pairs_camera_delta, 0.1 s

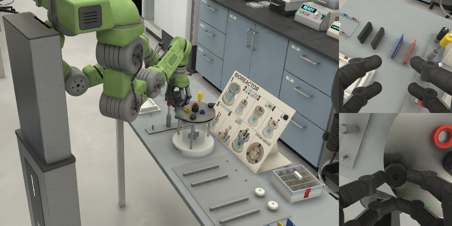R 34 -39 1800, -3 88 48, 78 32 -54, 18, tips 17 -17 146, 18 18 146, -18 5 142, -18 -4 142. L -25 -179 1927, 40 42 81, 76 34 -55, 32, tips 18 24 147, 18 -24 147, -18 -25 147, -18 24 147. Base. Camera 1033, 3 -87 -49

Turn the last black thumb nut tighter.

R: position x=+0 y=+0 z=+0 rotation rx=+0.2 ry=+4.3 rz=+2.6 grip=-15 thumb thumb_x=+1 thumb_y=+42 thumb_z=-31 index index_x=+0 index_y=-56 index_z=-50 middle middle_x=+0 middle_y=-43 middle_z=-40 ring ring_x=+0 ring_y=+43 ring_z=-40 | L: position x=+0 y=+0 z=+0 rotation rx=+0.0 ry=+0.0 rz=+0.0 grip=+1 index index_x=+0 index_y=+0 index_z=+1 middle middle_x=+0 middle_y=+0 middle_z=+0 ring ring_x=+0 ring_y=+0 ring_z=+0 | base forward=+0 left=+0 turn_left=+0.0
